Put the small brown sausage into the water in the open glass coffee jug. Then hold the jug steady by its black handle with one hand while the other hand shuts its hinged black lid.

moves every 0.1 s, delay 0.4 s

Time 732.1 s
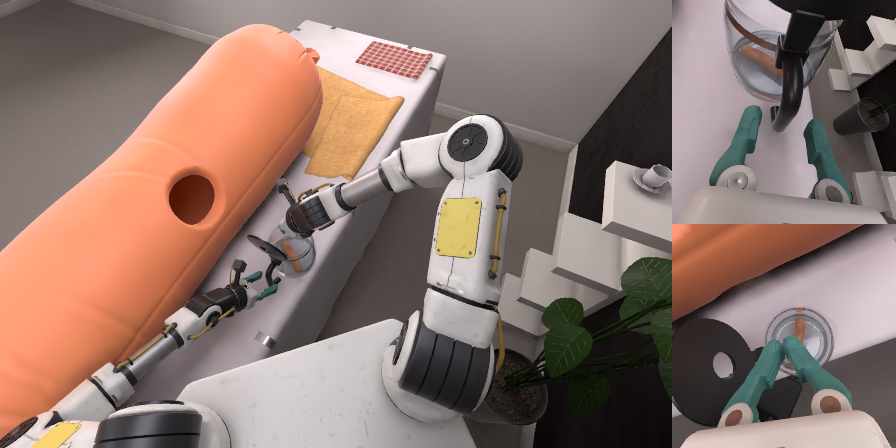C557 R465669355450578538557497582000e549581323 L452712339553557563577500436044e388652243

R474502456501490504500 L500499499500500500468
R466516472499491504500
R465522489498493504500
R471521500
R481516503499498502500
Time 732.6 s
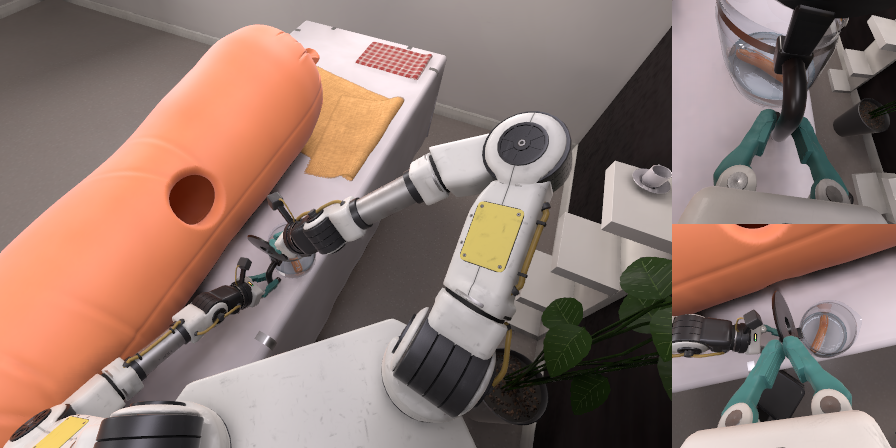C557 R458663334439573532544497590000e554579320 L452713340553557563576500436016e389653245

R490508502
L501500500
hold
hold
hold
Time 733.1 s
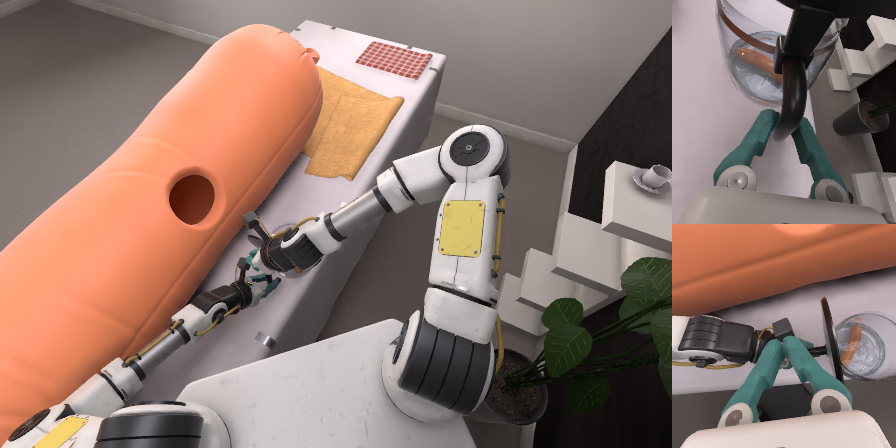C557 R448671334435571528539500592000e547591329 L452713340553557562576500435016e389653244

hold
hold
R502499501
hold
hold
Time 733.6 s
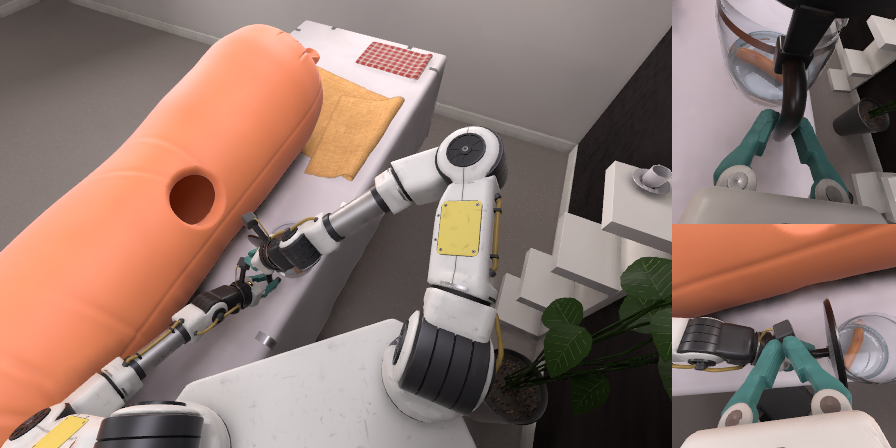C557 R448671334435571528539500592000e546591329 L452713340553557562576500435016e389653245

hold
R505498507
R509497515
R513497522
R514497524
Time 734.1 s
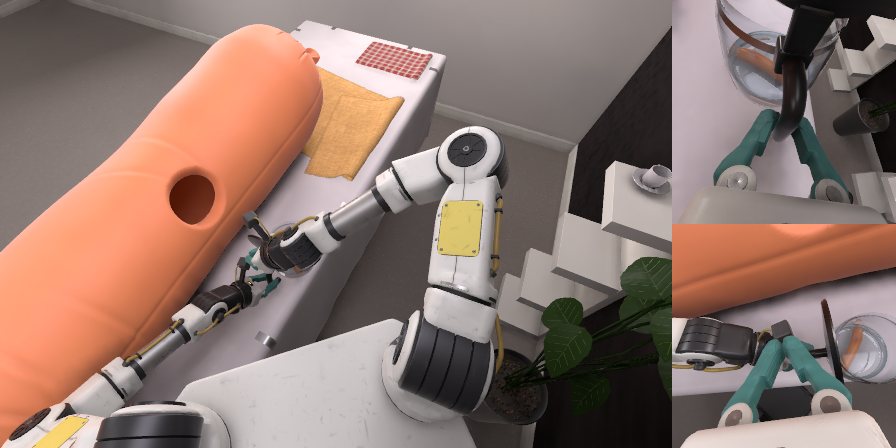C557 R448670334435571528539500592000e547591329 L452713340553557562576500435016e389653245

R516497528
R519498532
R521502537
R523507540
R522514539
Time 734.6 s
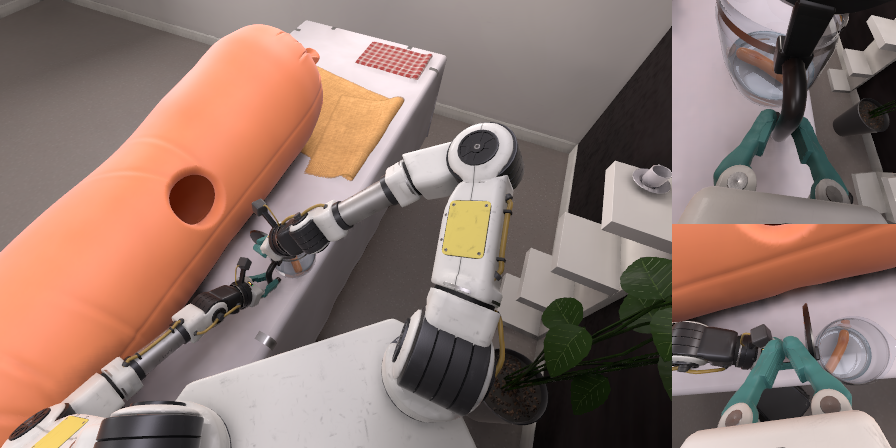C557 R454669346435571528539500592000e550587326 L452713340553557562576500435016e389653245

R521521536
R518528532
R516532528
R512533521
R510531515
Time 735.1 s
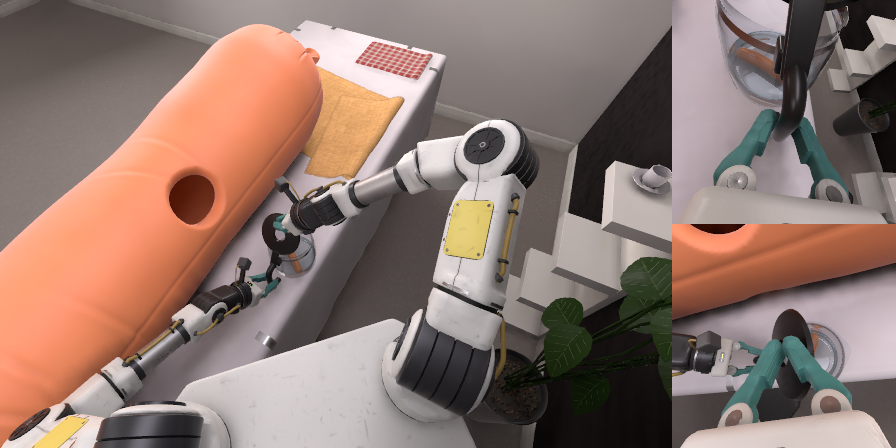C557 R463674362435571528539500592000e551586325 L452713340553557562576500435016e389653245

R507526509
R505521506
R502514503
R501508500
R500504499
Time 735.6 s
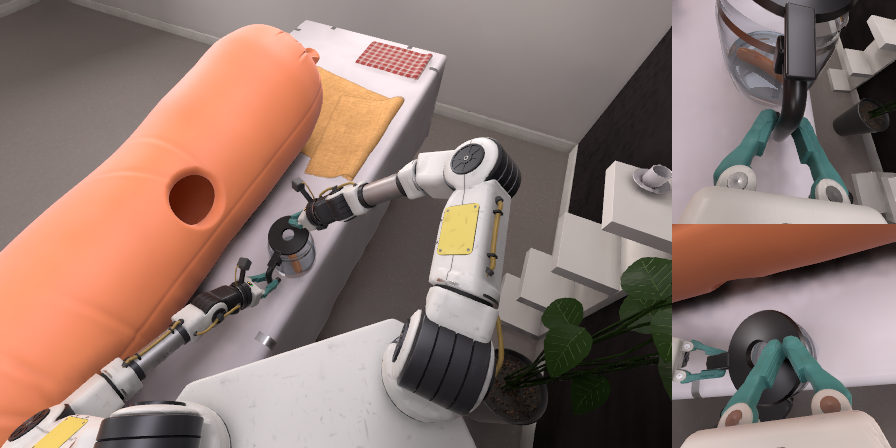C557 R468689372435571527539500592000e552599329 L452713340553558562576500435016e389653244

R500502499
R500501500
R501501499
R501501499
hold
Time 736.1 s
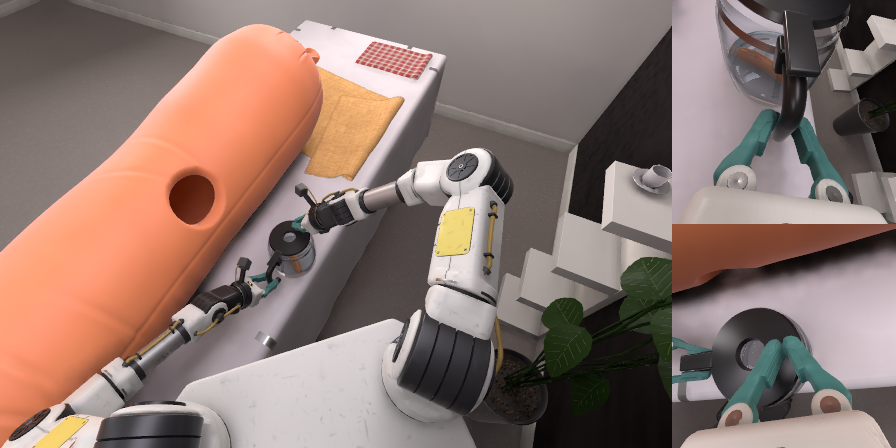C557 R469694373435571528539500592000e552603330 L452713340553558562576500435016e389653245

R500500499
R500501499
hold
hold
R501501499
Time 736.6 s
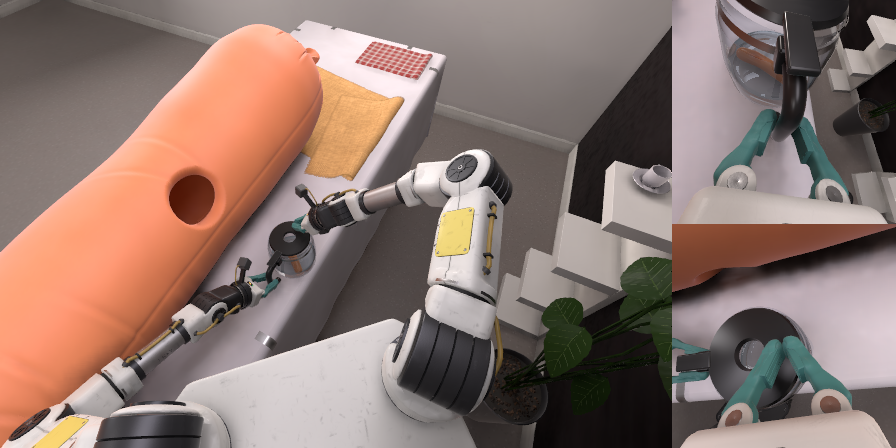C557 R469694373435571528539500592000e552604330 L452713340553558562576500435016e389653245

hold
hold
L501499499
hold
hold
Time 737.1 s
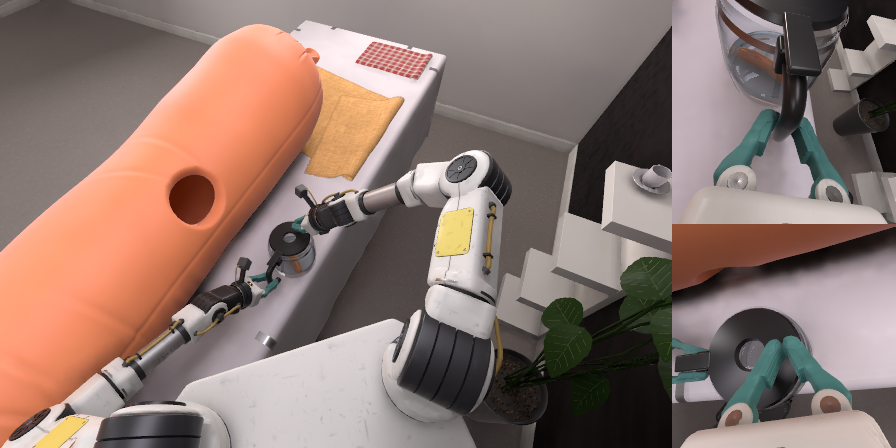C557 R469695373435571528539500592000e552605331 L452713340553558562576500435016e389653245

hold
R502491499 L501499499500500500528
R504481498500500500522
R510466495
R517458492500500500540
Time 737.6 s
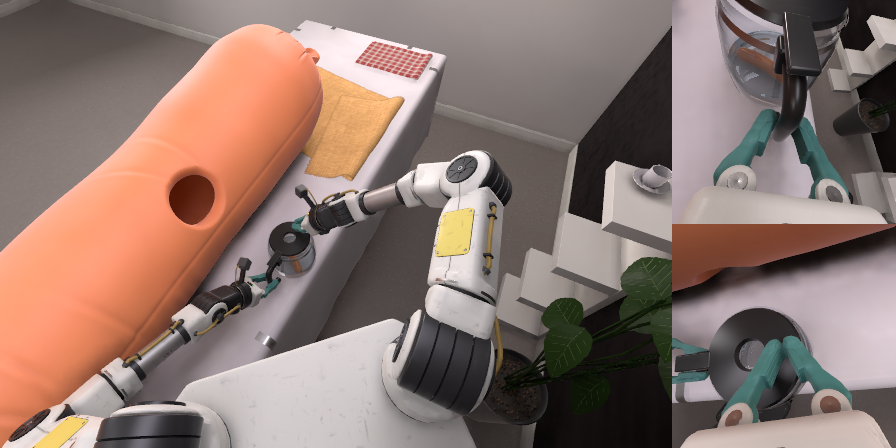C557 R469695373435571528539500592000e553605330 L452713340553558562576500435016e389653244

R523455490500500500540
R524458489500500501540 L500499499
R520467491500500501540 L496495495
R514477493500500500517e501474484 L491490490500500501503
R508487496 L486483483499500501500
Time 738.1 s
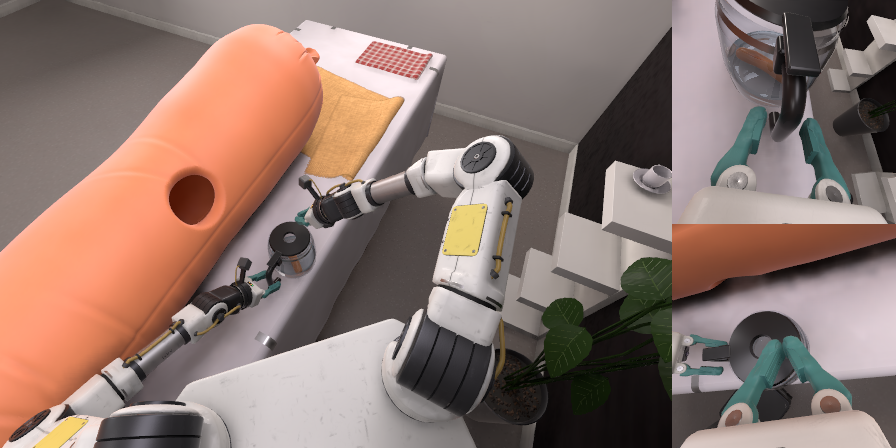C557 R474680370435571528539500592014e556590325 L453712340553558562576500435044e389653244

L482478479498500502505
L482475477497500503500
R500499499 L483476478496500503503
L487480482496500503500
L491485487497500502500e494483490
